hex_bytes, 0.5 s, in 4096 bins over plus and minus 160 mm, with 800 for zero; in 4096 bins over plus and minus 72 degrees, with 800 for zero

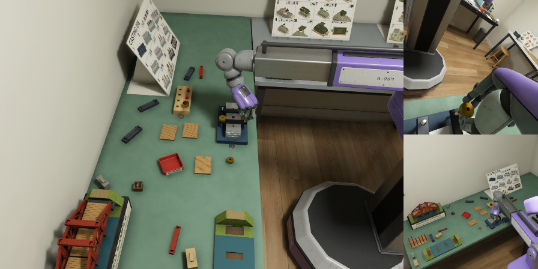R 186 873 872, 0 100 0, 68 0 -73, 18, tips 14 28 122, 23 61 122, 6 61 123, -8 28 65, -17 31 57. Base. Camera 975, 1 75 66, 100 -2 0

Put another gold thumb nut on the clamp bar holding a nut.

81C7EF81B800800800F678027D181580D80D80080381780F7F680D7F6800800800800800800
